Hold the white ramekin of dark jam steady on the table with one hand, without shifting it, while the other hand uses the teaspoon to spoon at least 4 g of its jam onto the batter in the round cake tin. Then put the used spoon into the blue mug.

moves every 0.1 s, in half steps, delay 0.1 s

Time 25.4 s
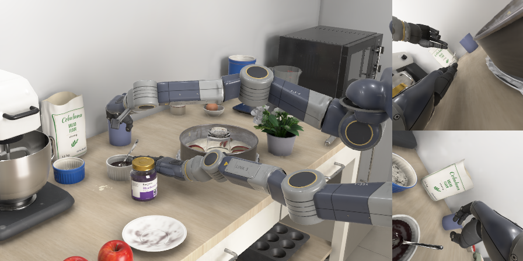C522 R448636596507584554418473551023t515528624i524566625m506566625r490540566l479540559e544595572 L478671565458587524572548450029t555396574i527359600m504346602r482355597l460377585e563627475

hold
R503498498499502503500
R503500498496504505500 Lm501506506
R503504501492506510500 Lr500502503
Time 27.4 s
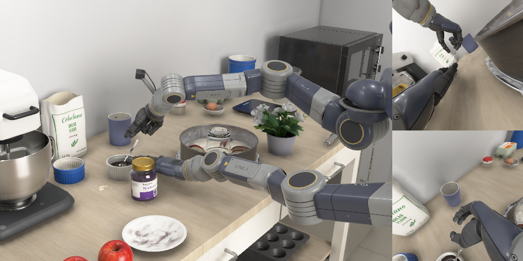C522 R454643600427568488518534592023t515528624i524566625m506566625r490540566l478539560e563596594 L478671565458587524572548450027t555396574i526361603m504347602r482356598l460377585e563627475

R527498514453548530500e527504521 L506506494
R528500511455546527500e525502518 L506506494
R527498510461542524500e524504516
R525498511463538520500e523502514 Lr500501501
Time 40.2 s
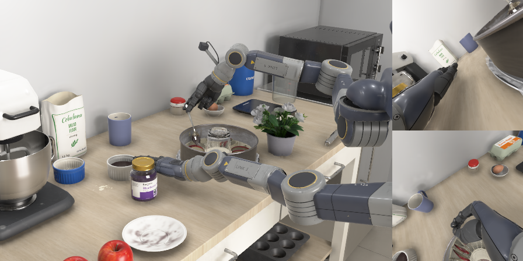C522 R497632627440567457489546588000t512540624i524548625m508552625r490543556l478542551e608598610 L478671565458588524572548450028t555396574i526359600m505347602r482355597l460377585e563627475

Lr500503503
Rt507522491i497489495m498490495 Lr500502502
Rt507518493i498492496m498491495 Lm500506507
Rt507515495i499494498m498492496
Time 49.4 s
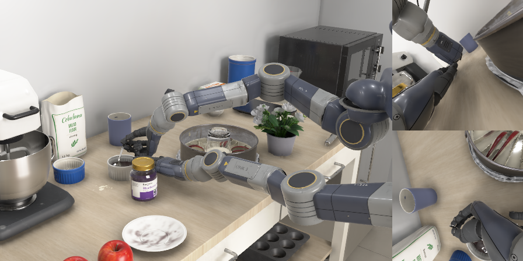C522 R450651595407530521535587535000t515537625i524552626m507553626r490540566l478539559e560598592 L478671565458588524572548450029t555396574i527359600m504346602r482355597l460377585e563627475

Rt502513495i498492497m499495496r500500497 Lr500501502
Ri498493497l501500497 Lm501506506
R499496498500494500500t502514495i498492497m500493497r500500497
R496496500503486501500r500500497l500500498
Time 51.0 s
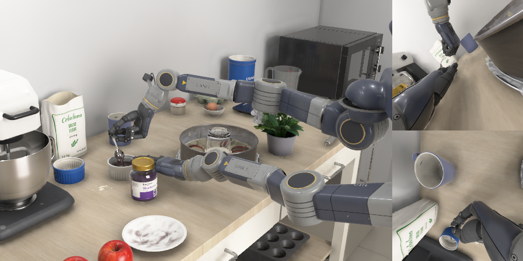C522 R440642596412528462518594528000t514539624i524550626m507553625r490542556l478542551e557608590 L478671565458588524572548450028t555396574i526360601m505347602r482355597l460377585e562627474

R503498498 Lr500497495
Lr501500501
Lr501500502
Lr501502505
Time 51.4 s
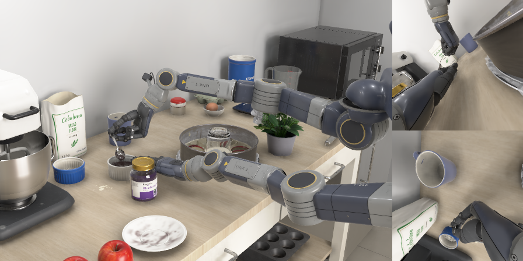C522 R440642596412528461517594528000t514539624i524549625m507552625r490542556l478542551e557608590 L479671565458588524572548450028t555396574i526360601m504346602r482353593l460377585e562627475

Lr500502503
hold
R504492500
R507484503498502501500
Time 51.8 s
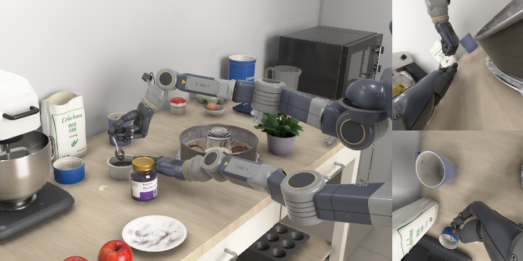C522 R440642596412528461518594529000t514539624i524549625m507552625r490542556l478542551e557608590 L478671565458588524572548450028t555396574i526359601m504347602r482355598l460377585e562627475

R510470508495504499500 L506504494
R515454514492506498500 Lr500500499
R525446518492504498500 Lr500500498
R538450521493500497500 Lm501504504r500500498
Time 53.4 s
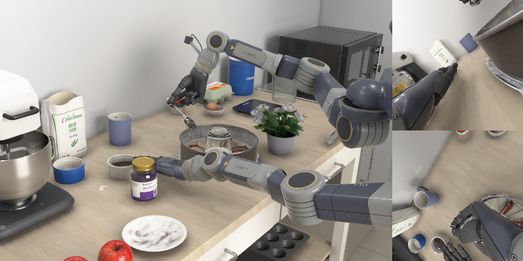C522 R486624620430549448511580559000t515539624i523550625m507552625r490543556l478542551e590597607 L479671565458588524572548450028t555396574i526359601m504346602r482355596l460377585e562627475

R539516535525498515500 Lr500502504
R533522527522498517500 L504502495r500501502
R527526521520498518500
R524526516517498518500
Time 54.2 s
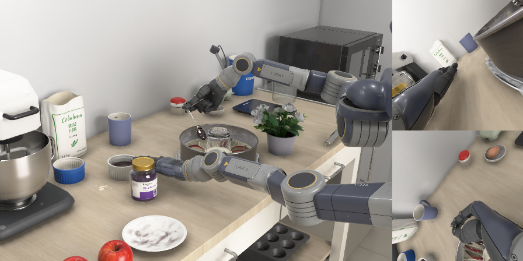C522 R496633631422546459494561579000t515539624i523550625m507552625r490543556l478542551e613607610 L479671565458588524572548450028t555396574i526359600m504346601r482354597l460377585e562627475

Lm501505506r500503503
Lr500504504
Lr500503503
Lm501505505r500501501
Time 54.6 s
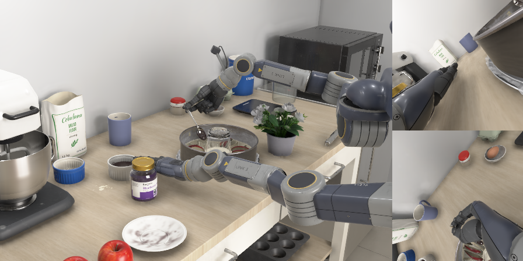C522 R497633631421546459494561579000t515539624i523550625m507552625r490543556l478542551e614607610 L479671565458588524572548450028t555396574i526359600m505346602r482355597l460377585e562627475

Lr500501501
hold
Lr500502502
R503498498502502499500
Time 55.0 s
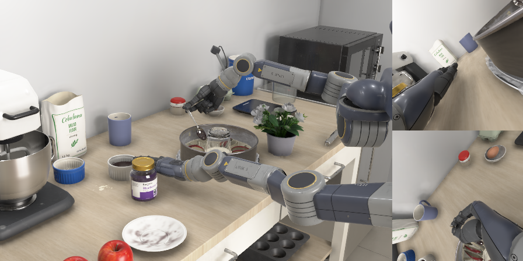C522 R497633631421546459494561579000t515539624i523550625m507552625r490543556l478542551e614607610 L478671565458588524572548450028t555396574i526359600m505346602r482355597l460377585e562627475

R505502497504506500500 Lm501505506
R510506497509512499500e511484498
R516508492513522499500e519468496
R520512490518528499500t502514495i499494498
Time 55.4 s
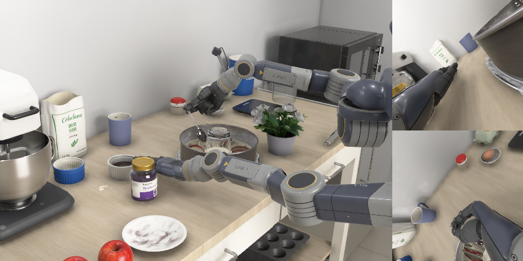C522 R498634631419549467500557582000t515539624i523550625m507552625r490543556l478542551e615605610 L479671565458588524572548450029t555396574i526359600m505346602r482355597l460377585e562627474

R519514489518526499500 Lm500505505r500502503
R517514490518524499500
R514512492513522499500
R510510494510518501500 Lr500501501
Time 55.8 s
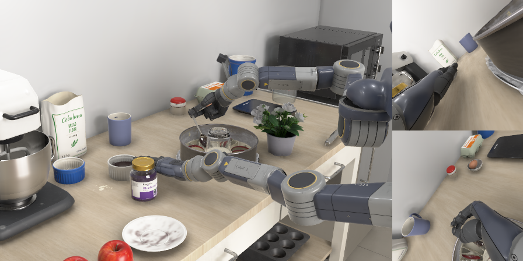C522 R501637630415552490517545588000t515539624i524550626m507552625r490543556l478542551e618598609 L479671565458588524572548450028t555396574i526359600m504346602r482355597l460377585e562627475

R507508496507512500500
R505504497504506500500
Lr500502502
R503498501
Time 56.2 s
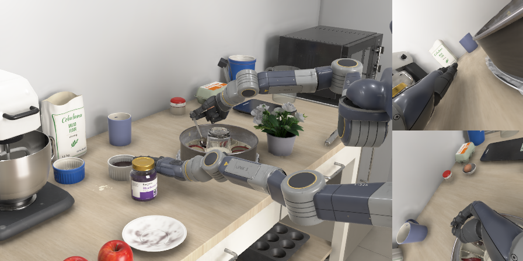C522 R502639630415552499524541588000t515539624i524550626m507552625r490543556l478542551e617597609 L479671565458588524572548450029t555396574i526359600m504346602r482354597l460377585e562627475

Lr500503503
R503498501 Lm501505506
R503496501
R503492501
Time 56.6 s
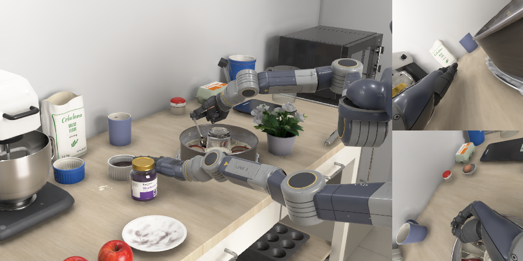C522 R502639630415552499524541588000t515539624i524550626m507552625r490543556l478542551e617597609 L479671565458588524572548450029t555396574i526359600m504346602r482355597l460377585e562627475

R503488501
R502486499 Lm500505505
R502484499
R501482502497498499500
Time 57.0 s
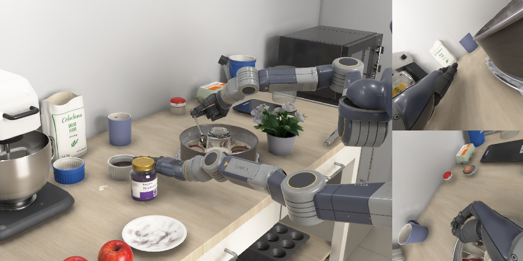C522 R503637630415552499524541588000t515539624i524550626m507552625r490543556l478542551e617596609 L479671565458588524572548450028t555396574i526359600m504347602r482355597l460377585e562627475

R499478505493492500500
R497474507491488501500
R496478505492488502500
R497486502495492503500
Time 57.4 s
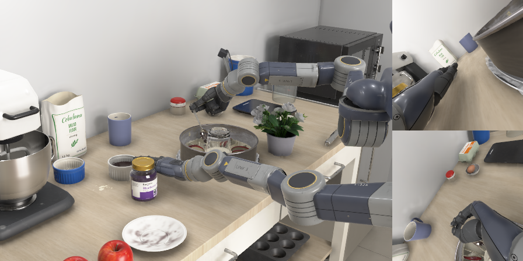C522 R502632632415552491518545587000t515539624i524550626m507552625r490543556l478542551e618595609 L479671565458588524572548450028t555396574i526359600m504347602r482355597l460377585e562627475

R500494500
Li500500499
hold
hold
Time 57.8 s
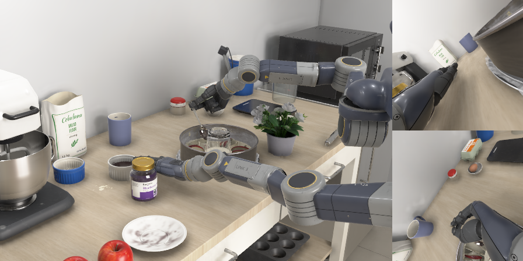C522 R501631632415551488516547587000t515539624i524550626m507552625r490543556l478542551e618596609 L479671565458588524572548450028t555396574i526360601m504347602r482355597l460377585e562627475

Li501496495
hold
Lm501505505
R501496497
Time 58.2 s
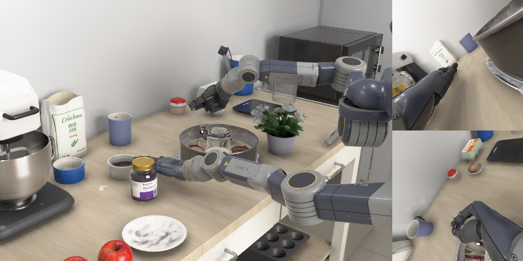C522 R501631632415551488516547587000t515539624i524550626m507552625r490543556l478542551e618596609 L479671565458588524572548450028t555396574i526360601m504347602r482355597l460377585e562627475

R495490496500498500500 L504500495
R488482496498496501500 L506496494
R475470494498492504500 L507488496
R464458491497490507500 L510478494m501504505
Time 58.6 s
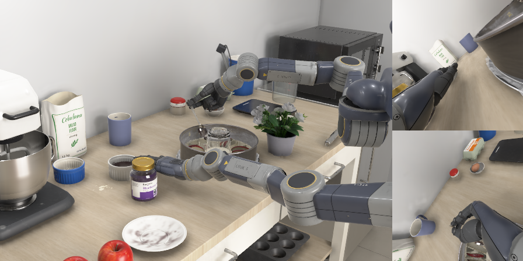C522 R499629631415550486514548587000t515539624i524550626m507552625r490543556l478542551e617595609 L479670565459588523572547450027t555396574i527360601m505348603r482356598l460377585e562627474

R460450487497488507500 L519466493m500504504r500500501
R457446486498486508500 L527456491m500499500r500498498
R451446488499488510500 L535452488m499496496
R444452492503488510500 L540452485m499495495r500498497
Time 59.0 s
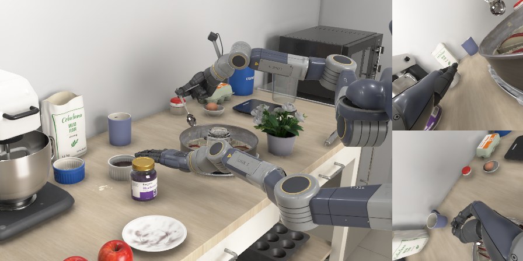C522 R489618629414545476502550587000t515539624i524550626m507552625r490543556l478542551e611595609 L483663564459588523573547450026t555396574i527359601m505350606r482356599l460377585e558626468

R432460496511490510500 L545452482r500497497
R422468502519494512500 L550454479r500497497e480488463
R414474505524496513500 L557456478r500498497e483488464
R408478506527496514500 L560458476r500498497e486492469
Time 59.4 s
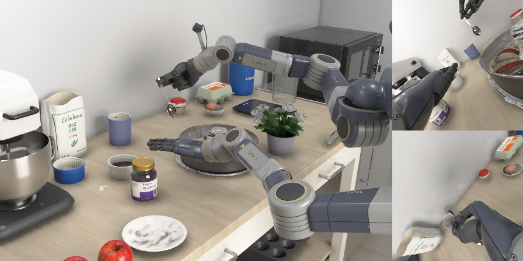C522 R473610628412541475493541591000t515539624i524550626m507552625r490543556l478542551e598594608 L493653560459588523572547450028t555396574i527359601m504347602r482355598l460377585e553625458

R406482507527496514500 L559460474r500498498e489492469
R408484506528498516500 L559462474r500498497e490488476
R414492505529500513500 L556462476
R420502503528502511500 L550466479
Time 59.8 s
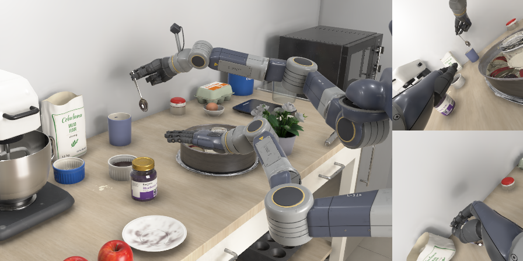C522 R451606630409536480486521597000t515539624i524550626m507552625r490543556l478542551e580596604 L505645555459588523572547450028t555396574i527359601m504347602r483355597l460377585e550623451

R428510501526504512500 L536476486r500501500
R441512498521504511500 L521486492
R462510499514502508500 L510492497
R481506500509502504500
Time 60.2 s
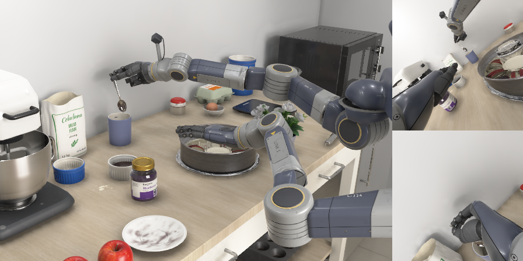C522 R436608631406532486487503599000t515539624i524550626m507552625r490543556l478542551e565599596 L511641552459588523573547450028t555396574i527359601m504347602r483356597l460377585e549622448

R495502499 Lr500500501
R501498497
hold
Rt503514495i498493497m499494497
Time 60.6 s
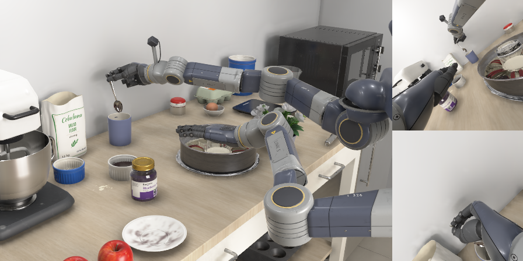C522 R434609631406532488488500599000t515539624i524550626m507551625r490543556l478542551e562600594 L512640552459588523573547450028t555396574i527359601m504347602r483355598l460377585e549622449

hold
Lr500500499
R507496496
hold
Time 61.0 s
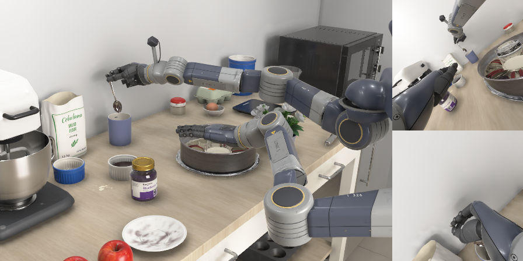C522 R434609631406532488488501599000t515539624i524550625m506552625r490543556l478542551e562600594 L512640552459588523573547450028t555396574i527359601m504347602r483356598l460377585e549622449

hold
hold
R502506496502500499500 Lr500500501
R501518495505500497500
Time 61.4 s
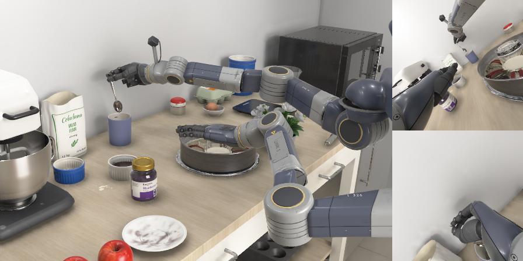C522 R434609631406532488488500599000t515539624i524550625m506552625r490543556l478542551e562600594 L512640552459588523573547450028t555396574i527359600m504347602r483356597l460377585e549622449

R499534494508500493500
R497544495510498489500
R497550495511498487500
R496550493511500487500 Lr500500499
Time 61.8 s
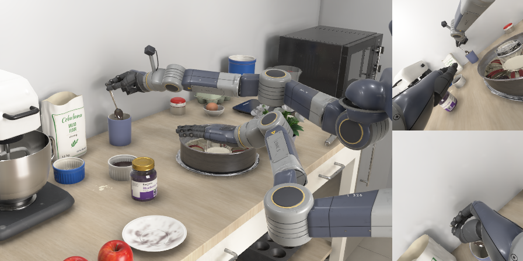C522 R433618631408539490487495599000t515539624i524550625m506552625r490543556l478542551e561602593 L512640552459588523573547450028t555396574i527359600m504347602r483356598l460377585e549622449

R497546495512500486500
R497542495512498486500
R497538495512498486500
R499534494512500488500
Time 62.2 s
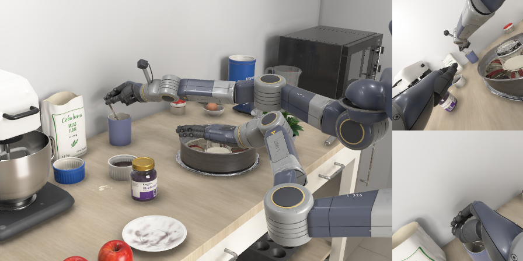C522 R432629630413549493485488598000t515539624i524550625m506552625r490543556l478542551e558606591 L512640552459588523573547450028t555396574i527359600m504347602r483356597l460377585e549622449

R500528493508500493500 Lr500500501
R502522496504500495500
R503514498
R505508497
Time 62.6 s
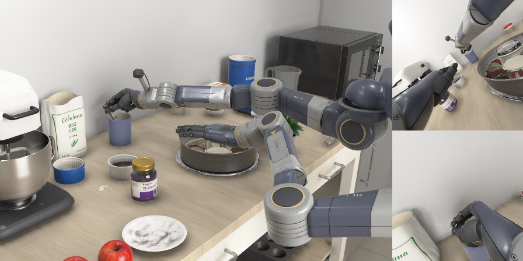C522 R431635630416554495484484597000t515539624i524550625m506552625r490543556l478542551e555608589 L512640552459588523573547450028t555396574i527359600m504347602r483355598l460377585e549622449

R505502497
Lr500500499
hold
hold
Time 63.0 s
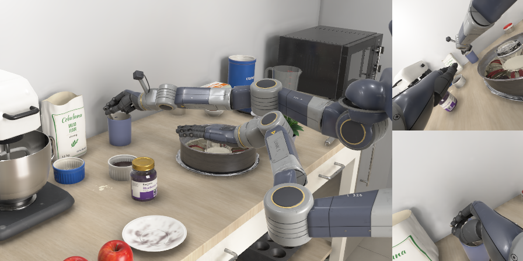C522 R431636630416554495484484597000t515539624i524550625m506552625r490543556l478542551e555609589 L512640552459588523573547450028t555396574i527359600m504347602r483356598l460377585e549622449

Rt501507498i498496499m500497499
Rt501500500i500499500m500499500
Rt500498500i500501500m500502500 Lr500500501
Rt500497500i500503500m500503500
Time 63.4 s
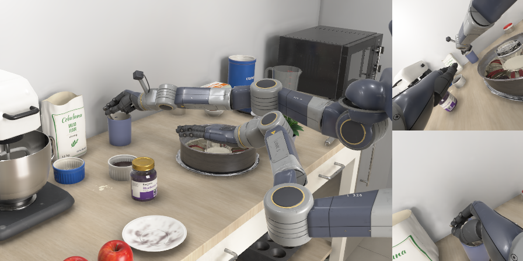C522 R431636630416554495484484597000t515537624i524551626m506552625r490543556l478542551e555609589 L512640552459588523573547450028t555396574i527359600m504347602r483356597l460377585e549622449

Rt500497500i501506501m500504500
Rt500493500i502515500m500509500r500499502l500499501
Rt500484500i501524499m500516500r500498506l501497503
Rt500489500i500517499r500499505l501498505 Lr500500499
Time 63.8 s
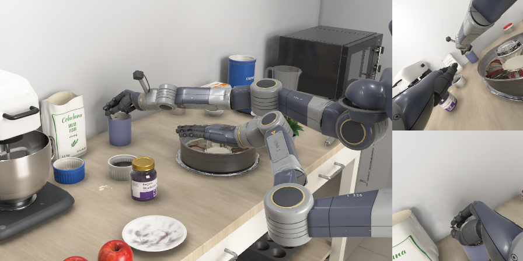C522 R431636630416554495484484597011t515532625i525557627m506559625r490542556l478541551e555609589 L512640552459588523573547450028t555396574i527359600m504347602r483356598l460377585e549622449

Ri499510499r500499503
Rr500499505l500500502
Rm500501500r500499505l500500503
hold
